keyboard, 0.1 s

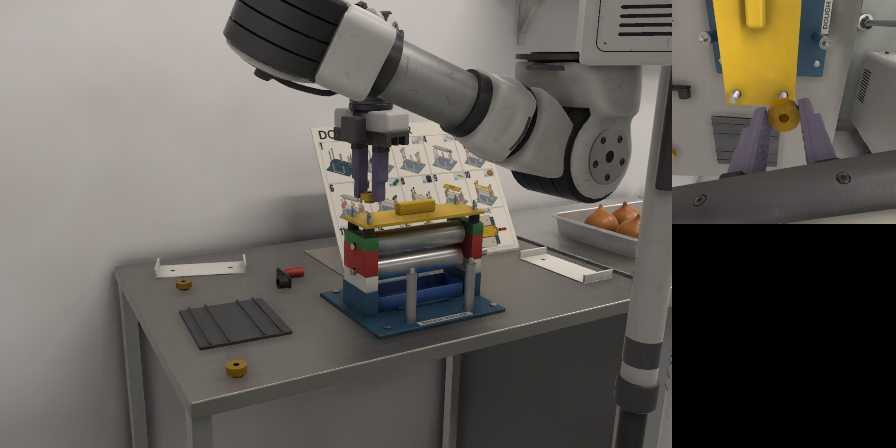R 50 194 945, 0 100 0, 67 0 -74, 26. Base. Camera 400, 0 25 97, 100 0 0

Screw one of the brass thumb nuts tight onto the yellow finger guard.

> f5 x26
